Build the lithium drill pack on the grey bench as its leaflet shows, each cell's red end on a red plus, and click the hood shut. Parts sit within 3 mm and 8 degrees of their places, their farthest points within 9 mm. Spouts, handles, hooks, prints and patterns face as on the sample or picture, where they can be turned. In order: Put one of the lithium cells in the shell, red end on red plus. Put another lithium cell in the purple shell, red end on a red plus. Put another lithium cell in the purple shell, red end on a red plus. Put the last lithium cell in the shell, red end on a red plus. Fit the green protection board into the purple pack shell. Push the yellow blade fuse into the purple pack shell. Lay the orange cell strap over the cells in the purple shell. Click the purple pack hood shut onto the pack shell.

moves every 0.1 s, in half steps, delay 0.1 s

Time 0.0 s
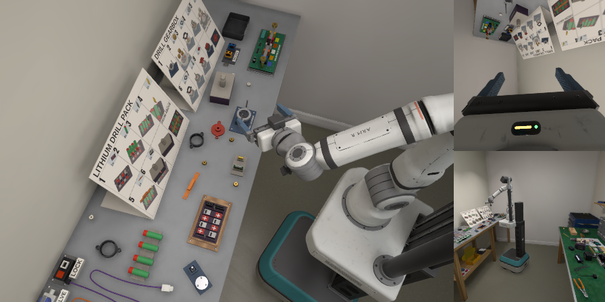C561 R528695387465542584409505459110e627621347

hold
R500502500
R500510500e500510500
R500520500e500522500
R500530500e502532500
R500538500e500538500
R500548500e496542500
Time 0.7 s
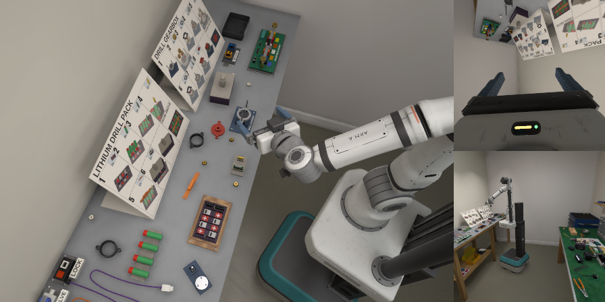C561 R528699387465542584409505459110e627625347

R500552500e494542499
R500546500e498542500
R500544500e500542500
R500542500e500542500
R500540500e502542500
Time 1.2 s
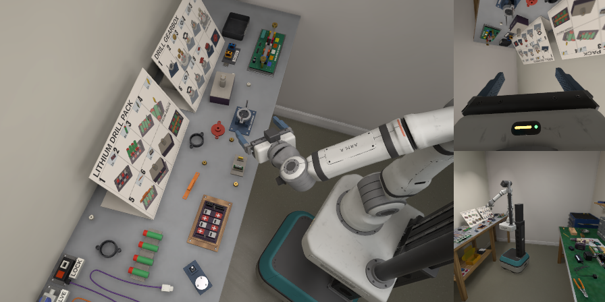C561 R528711387465542584409505459110e626637347

R500540500e502542500
R502542500e500542500
R500542500e500542500
R500542500e500542500
R500540500e502542500
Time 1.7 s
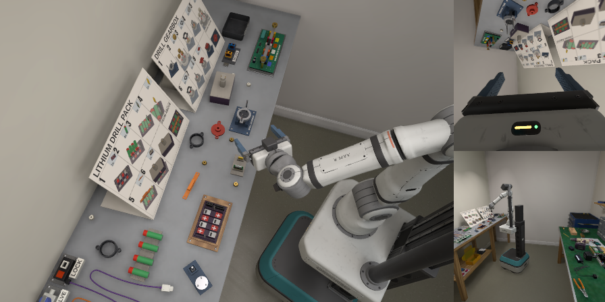C561 R528723387465542584409505459110e626648347

R500542500e500542500
R500542500e500542500
R500540500e502542500
R500542502e502542500
R500540500e502542500
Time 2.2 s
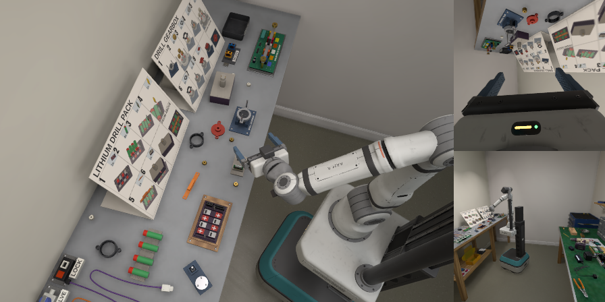C561 R528734387465542584409505459110e626659347

R500542500e500542500
R500540500e502542500
R500542500e500542500
R500540500e500542500
R500538500e502542500
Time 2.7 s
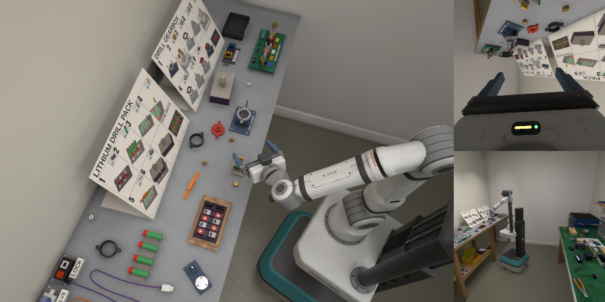C561 R528745387465542584409505459110e626670347

R500530500e508542501
R500520500e508532501
R500510500e504516500
hold
hold
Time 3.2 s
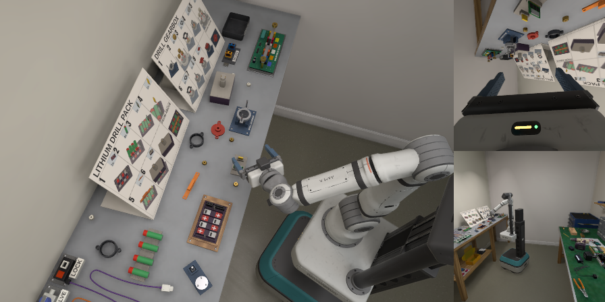C561 R528752387465542584409505459110e627679347

R491496493496500502500
R476492487491498507480
R455486473479496514500
R435484461468494520500
R420484448458494525500
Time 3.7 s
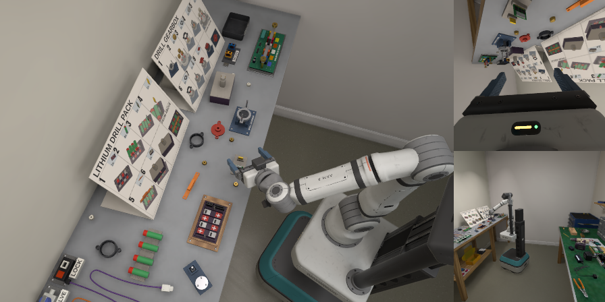C561 R521750383460548578410494458099e626679347

R411488443450496526500
R411494443446496522500
R415498443446498518500
R421502444445500514500
R424506446443500510500
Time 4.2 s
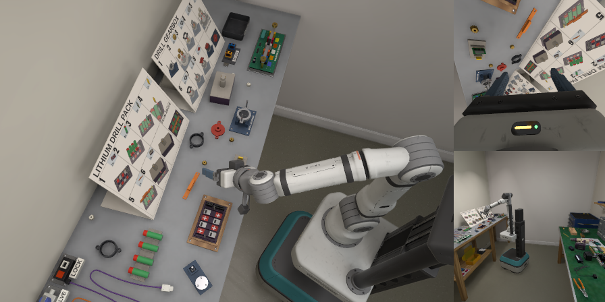C561 R498747368447569550415459467090e618679346

R428508450444502506500
R432508449446502500500
R434510449445502496500
R436510453445502492500
R440512452447502490500
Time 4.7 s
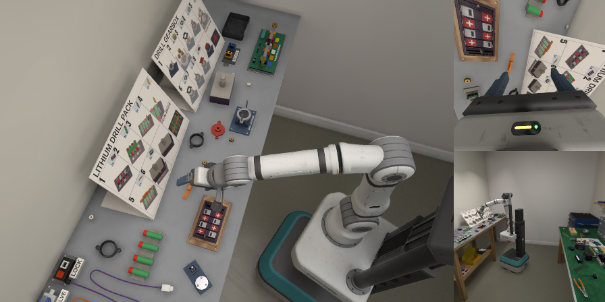C561 R480749355447584512415447494090e603681346

R442512452448504488500
R445512454450504483500
R447514456452502481500
R447516456453502479500
R449514455453502477500
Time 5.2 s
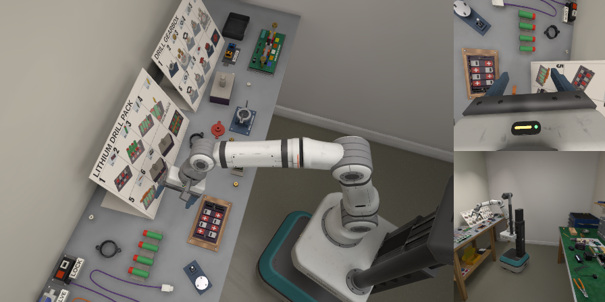C561 R465753343460588474409463518090e582688350

R449516455455502475500
R451520459459500474500
R456520463463500478500
R462518470470500481500
R474512479481500488500
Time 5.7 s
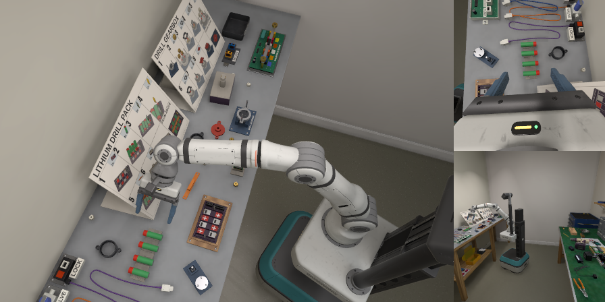C561 R452757332478579443404493527090e558703354

R482510486489500493500
hold
hold
hold
R497504490504500498500
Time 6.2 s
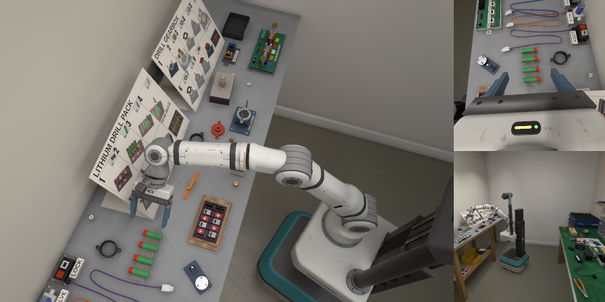C561 R449759330482576437404500527090e551709355

R494514481508498497500
R490536465516498496500
R487554457522498496500
R485568451521496494500
R485574457519496494500
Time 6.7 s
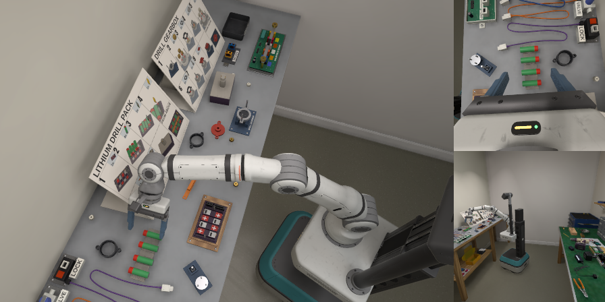C561 R446767322486583447403500526090e548713350

R491556471514498496500
R496532482508500499500
R499514494504500500500
hold
hold
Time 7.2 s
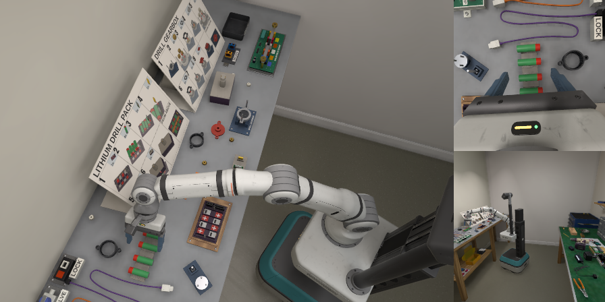C561 R444778316489588454403500524090e543718345

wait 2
R500508500
R502516500500500500497
R502530498
R500540498500502502500
R500544500
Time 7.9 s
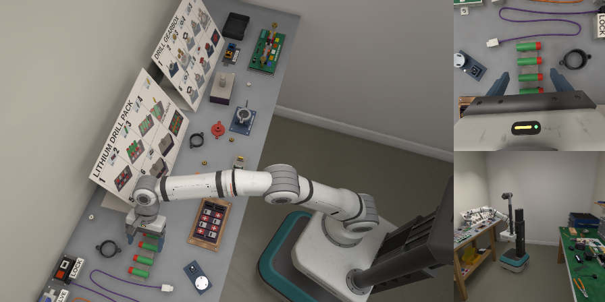C561 R445781316489588454403500524087e543718344

R500540500
R500528500
R500516500
R502506500
hold
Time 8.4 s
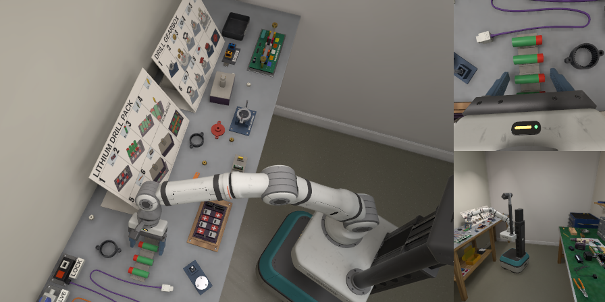C561 R444790316488588454403500525087e542719344

R500500500
R500500500500500500467
hold
R500498500
hold
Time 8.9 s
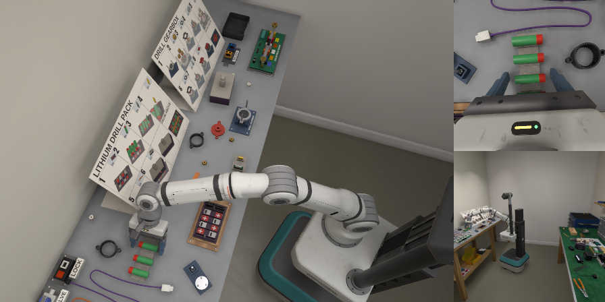C561 R444791316488588454403500525082e542719344

hold
hold
hold
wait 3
R500494500
R502486500
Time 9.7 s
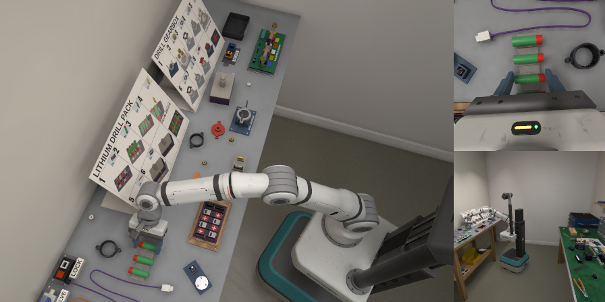C561 R444790316488588454403500525066e542719344

R506472501
R517460504
R535448510498500500500
R554444514494500501500
R575448520492502501500
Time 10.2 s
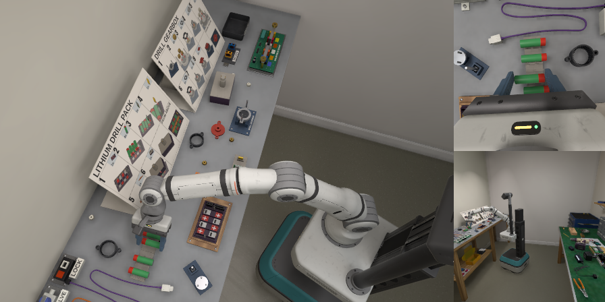C561 R450781317487588453403500525066e547714345

R589456522490502501500
R597464524490502503500
R599474525490500503500
R601488525490500501500
R597500526490502501500
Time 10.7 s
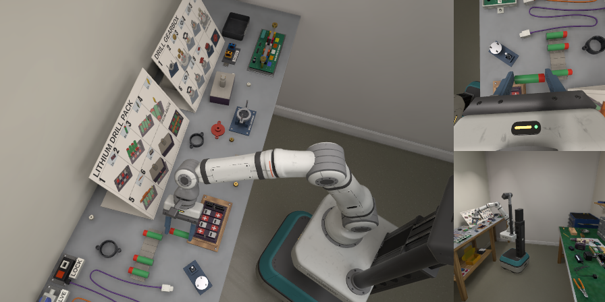C561 R474772323484583446404499527066e568695349

R587510523492502501500
R570516518494500501500
R545516511
R525512507498500500500
R510506503
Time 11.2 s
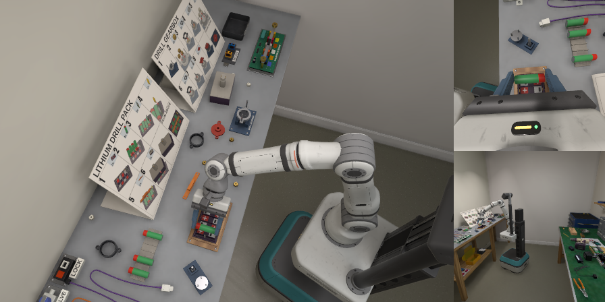C561 R492775328483579441404500528066e584687351

R504502502
hold
hold
R498512502
R496526502
R496540502
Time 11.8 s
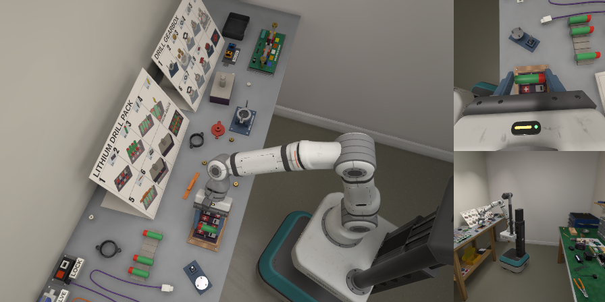C561 R493777329482579441404500528066e584687352

R496544502
R498538502
R498528502
R500520502
R500518500
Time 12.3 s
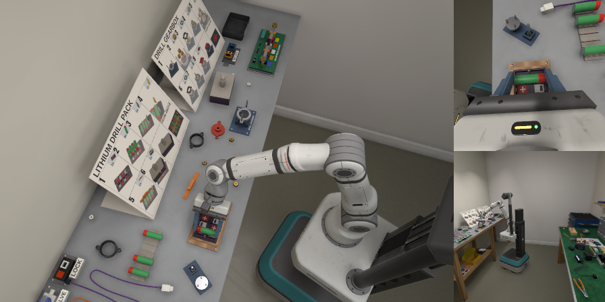C561 R492787329482579441404500528066e579689352

R500520498
R500522498
R500524498
R500526498
R500526498
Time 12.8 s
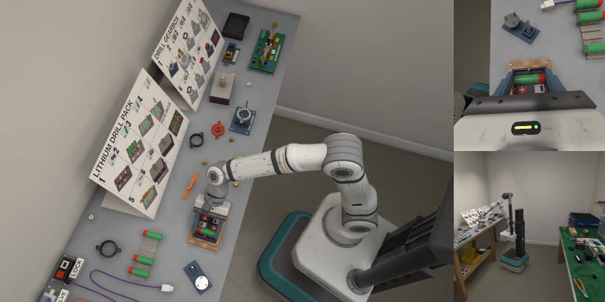C561 R492789329481578440404499528067e577690353

R500524498502500498500
hold
hold
R500512498
R500504500504500498515
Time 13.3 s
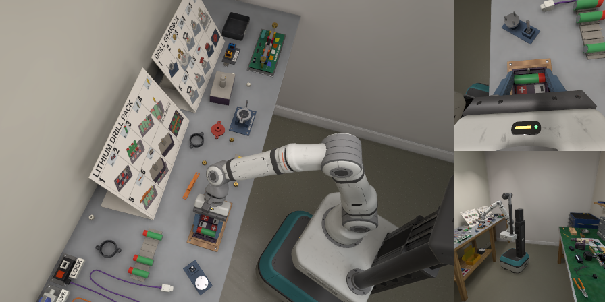C561 R492789329482578440404499528066e577690353

R500502500
hold
hold
hold
R500498500
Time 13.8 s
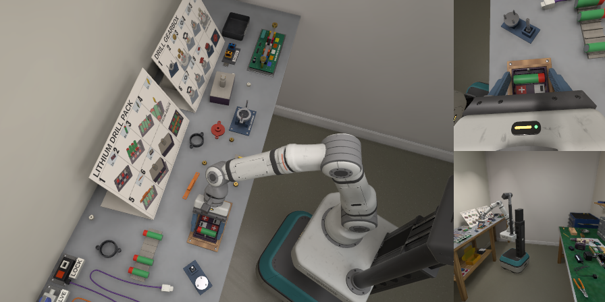C561 R492790329482579441404500528081e577690353

hold
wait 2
R500494500
R498484500
R492470497
R483458492500500500509
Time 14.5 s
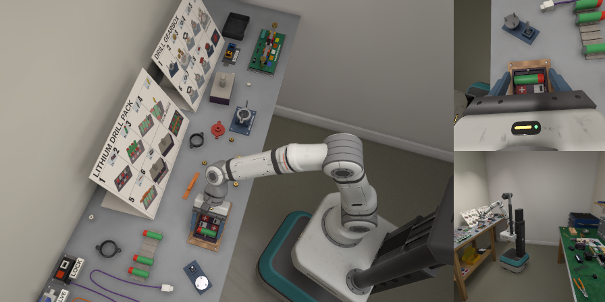C561 R492787329482579441404500529081e578690353

R462450480
R440448470500498500500
R419456461
R407464456498498500500
R400476453498498500500
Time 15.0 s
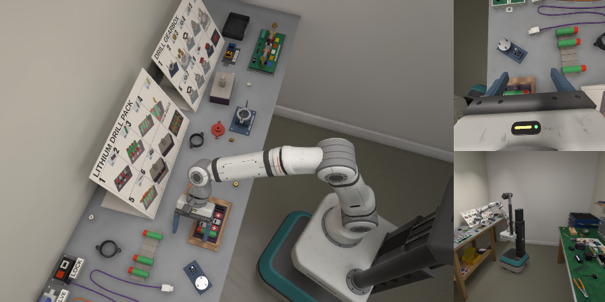C561 R477775322483579441404500527090e574692350

R398488451500498500500
R398500451500498500500
R400510453
R413520459498498502500
R430524465
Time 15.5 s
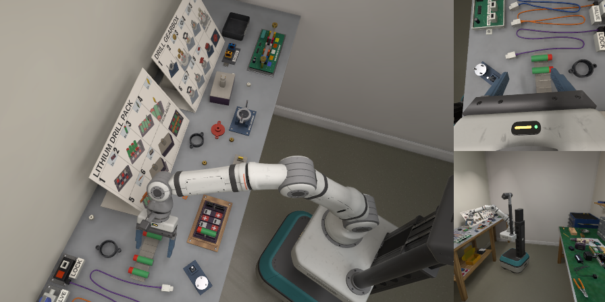C561 R450774310485579441403501525090e552708346

R453522479
R473516489
R489506495
hold
hold
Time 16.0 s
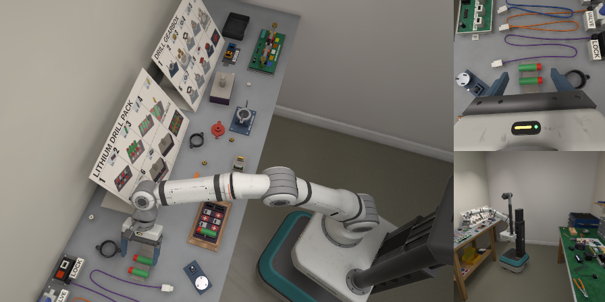C561 R441778305485579440403500525090e542720343

hold
R500506502502500500500
R503514506502500500497
R503526512502500500500
R506536517504500500500
R506546519
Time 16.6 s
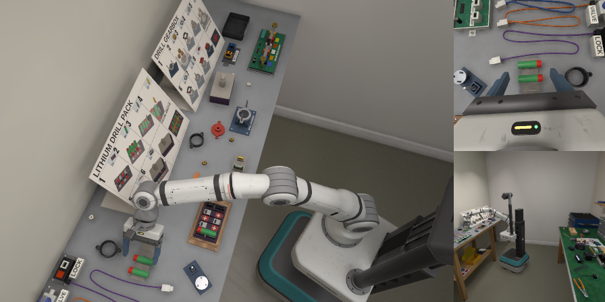C561 R442782307485579441403500525087e542720344

R504548516504500500500
R501542512
R503532506
R502520502
R500514500
